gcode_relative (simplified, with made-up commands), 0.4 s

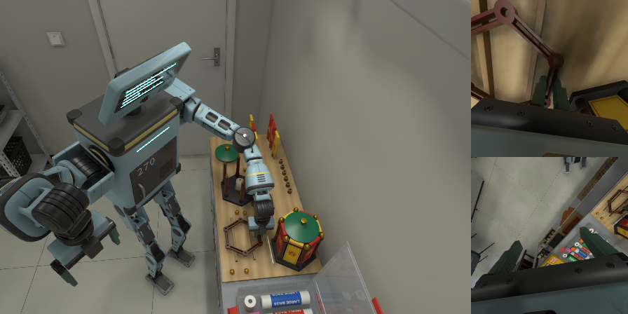R 379 -453 592, 0 0 -100, 0 100 0, 110. L 544 126 38, 0 0 -100, 76 65 0, 14. Base. Camera 801 -552 1273, -36 60 -72, 83 55 4

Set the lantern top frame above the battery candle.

T2 G91 G1 X-0.3 Y0.5 Z35.8 A0.0 B0.0 C0.0 S0.0
